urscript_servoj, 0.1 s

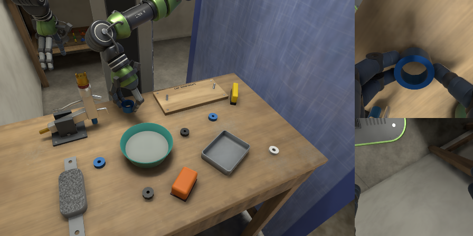R joints 0 -42 122 0 -110 0, 155 -221 106, 18 0 -98, 98 0 18, 126, tips 0 -75 146, 12 74 147, -12 74 147. L joints -45 -9 89 -38 -92 -73, 334 60 43, 0 0 -100, 51 86 0, 35, tips 0 28 145, 12 -24 147, -12 -24 146. Torso joints 816. Camera 923 180 563, -71 6 -70, 3 100 6
servoj([-0.0060, -0.7409, 2.1357, 0.0016, -1.9145, 0.0074]) # right
rq_move(0) # right
set_thumb([0.000, -0.075, 0.146]) # right
set_index([0.012, 0.074, 0.147]) # right
set_middle([-0.012, 0.074, 0.147]) # right
servoj([-0.7917, -0.1531, 1.5524, -0.6689, -1.5989, -1.2704]) # left
rq_move(183) # left
set_thumb([0.000, 0.028, 0.145]) # left
set_index([0.012, -0.024, 0.147]) # left
set_middle([-0.012, -0.024, 0.146]) # left
set_torso([0.816])

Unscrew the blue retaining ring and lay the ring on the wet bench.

servoj([-0.7923, -0.1411, 1.4799, -0.6691, -1.5487, -1.2307]) # left
rq_move(215) # left
set_thumb([0.000, 0.014, 0.141]) # left
set_index([0.012, -0.012, 0.143]) # left
set_middle([-0.012, -0.012, 0.143]) # left
